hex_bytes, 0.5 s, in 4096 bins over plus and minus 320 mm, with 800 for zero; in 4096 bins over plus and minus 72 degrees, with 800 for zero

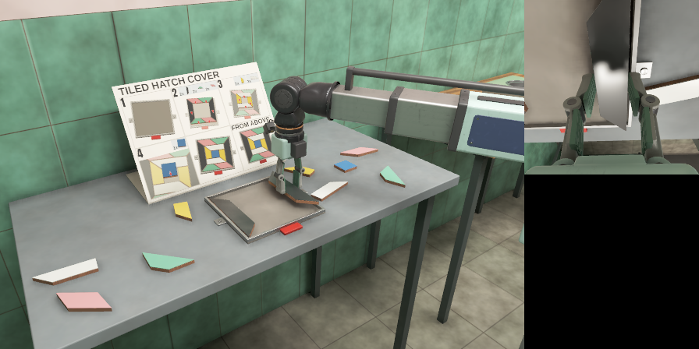R 54 505 900, 0 100 0, 85 0 53, 37. Base. Camera 1384, -1 47 88, 100 3 0

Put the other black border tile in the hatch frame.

7F0810836800800800A6A800800800
